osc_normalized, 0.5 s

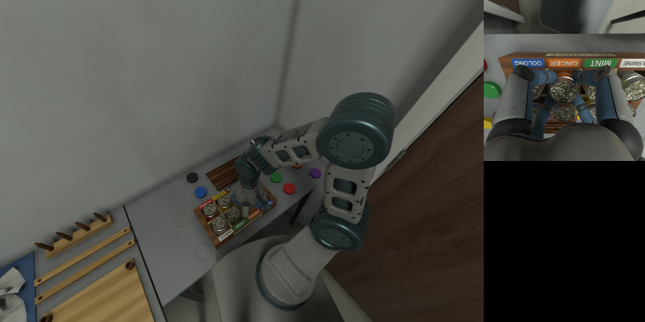R 331 12 79, 2 0 -100, 45 89 1, 45, tips 0 -33 156, 32 0 157, 0 32 157, -33 0 157. Base. Camera 13 139 757, 61 -20 -77, -31 -95 0

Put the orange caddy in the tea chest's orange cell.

[-0.003, 0.002, -0.030, 0.000, 0.000, 0.000, 0.35, 0.000, -0.119, 0.038, 0.183, 0.000, 0.071, 0.000, 0.174, 0.069, -0.180, 0.000, 0.070, 0.000, 0.000, 0.000]
